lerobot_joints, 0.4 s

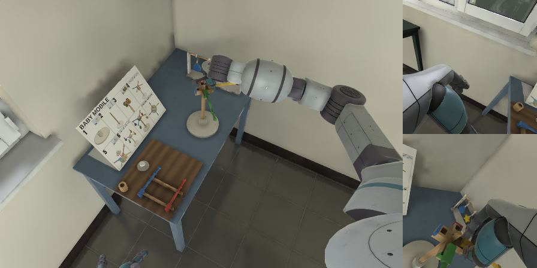R joints 72 53 -55 90 30 -85 61, 807 -466 302, -3 -15 -99, 82 -56 6, 10, tips 21 42 152, 34 73 154, 9 73 154. L joints 3 29 -1 135 13 -73 90, 547 262 223, 43 -54 -72, -63 -75 19, 119, tips 21 14 152, 30 -130 154, 6 -130 154. Torso joints 528. Base. Camera 248 224 1251, 36 -41 -84, -73 -68 2
{"right_j1.pos": 71.5, "right_j2.pos": 52.5, "right_j3.pos": -54.6, "right_j4.pos": 89.7, "right_j5.pos": 30.5, "right_j6.pos": -84.7, "right_j7.pos": 61.2, "right_grip.pos": 9, "right_thumb_x.pos": 21.1, "right_thumb_y.pos": 42.2, "right_thumb_z.pos": 152.4, "right_index_x.pos": 33.6, "right_index_y.pos": 73.1, "right_index_z.pos": 154.4, "right_middle_x.pos": 9.3, "right_middle_y.pos": 73.1, "right_middle_z.pos": 154.2, "left_j1.pos": 3.0, "left_j2.pos": 29.3, "left_j3.pos": -0.7, "left_j4.pos": 134.7, "left_j5.pos": 13.4, "left_j6.pos": -73.2, "left_j7.pos": 90.1, "left_grip.pos": 100, "left_thumb_x.pos": 21.4, "left_thumb_y.pos": 13.5, "left_thumb_z.pos": 151.9, "left_index_x.pos": 29.9, "left_index_y.pos": -129.6, "left_index_z.pos": 153.6, "left_middle_x.pos": 5.8, "left_middle_y.pos": -130.1, "left_middle_z.pos": 154.5, "t1.pos": 527.5, "forward.pos": 0.0, "left.pos": 0.0, "turn_left.pos": 0.0}

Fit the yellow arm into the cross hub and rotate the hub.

{"right_j1.pos": 71.8, "right_j2.pos": 51.4, "right_j3.pos": -54.7, "right_j4.pos": 89.3, "right_j5.pos": 29.2, "right_j6.pos": -87.9, "right_j7.pos": 63.7, "right_grip.pos": 0, "right_thumb_x.pos": 23.2, "right_thumb_y.pos": 59.3, "right_thumb_z.pos": 146.6, "right_index_x.pos": 31.8, "right_index_y.pos": 63.9, "right_index_z.pos": 151.2, "right_middle_x.pos": 8.5, "right_middle_y.pos": 64.5, "right_middle_z.pos": 150.2, "left_j1.pos": 3.1, "left_j2.pos": 29.3, "left_j3.pos": -0.7, "left_j4.pos": 134.7, "left_j5.pos": 13.4, "left_j6.pos": -73.2, "left_j7.pos": 90.1, "left_grip.pos": 100, "left_thumb_x.pos": 21.3, "left_thumb_y.pos": 13.5, "left_thumb_z.pos": 151.9, "left_index_x.pos": 29.9, "left_index_y.pos": -129.6, "left_index_z.pos": 153.6, "left_middle_x.pos": 5.8, "left_middle_y.pos": -130.1, "left_middle_z.pos": 154.5, "t1.pos": 527.5, "forward.pos": 0.0, "left.pos": 0.0, "turn_left.pos": 0.0}
